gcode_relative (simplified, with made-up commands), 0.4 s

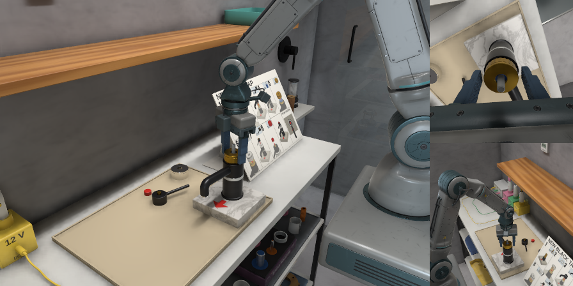R 455 99 968, 0 0 -100, -93 37 0, 60. Base. Camera 38 789 1378, 52 -74 -43, -82 -57 0

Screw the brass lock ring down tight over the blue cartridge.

G91 G1 X0.0 Y0.0 Z0.0 A-0.2 B-0.2 C48.5 S59.9
